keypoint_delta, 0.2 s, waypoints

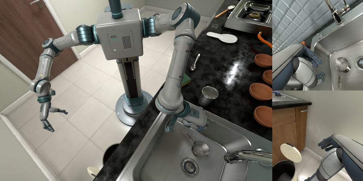R -510 668 285, 41 90 -17, -38 0 -93, 93, tips 15 -10 122, 21 104 119, 4 105 123, -13 106 119, -29 101 98. L 201 560 193, 13 99 4, -96 12 24, 24, tips 15 -28 121, 24 -67 123, 6 -67 123, -8 -31 79, -18 -32 70. Camera 1534, -7 81 58, 100 9 0

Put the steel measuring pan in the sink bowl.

R500500500498500495502500503t500499500i500500500r500500500l500500500 L496483504500501502500501502t500500500i500500500m500500500r500500500l500500501
